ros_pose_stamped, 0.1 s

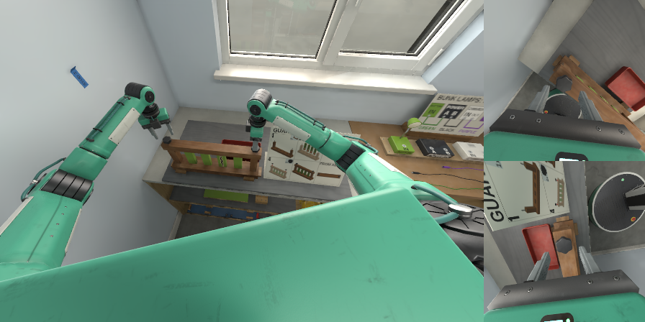R 567 -180 1063, 0 0 -100, -94 34 0, 59. L 711 224 1062, 0 0 -100, 17 -98 0, 60. Base. Camera 126 -16 1625, 53 -12 -84, -22 -97 0
right_pose: {position: {x: 0.5672, y: -0.1803, z: 1.0633}, orientation: {x: -0.574, y: 0.819, z: -0.001, w: 0.001}}
right_gripper: {position: 0.0589}
left_pose: {position: {x: 0.7112, y: 0.2236, z: 1.0624}, orientation: {x: -0.996, y: -0.087, z: -0.002, w: 0.001}}
left_gripper: {position: 0.0598}
base: {forward: 0.0000, left: 0.0000, turn_left: 0.000}

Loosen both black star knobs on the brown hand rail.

right_pose: {position: {x: 0.5672, y: -0.1806, z: 1.0579}, orientation: {x: -0.574, y: 0.819, z: -0.001, w: 0.001}}
left_pose: {position: {x: 0.7121, y: 0.2247, z: 1.0572}, orientation: {x: -0.996, y: -0.087, z: -0.001, w: 0.001}}
base: {forward: 0.0000, left: -0.0002, turn_left: 0.000}
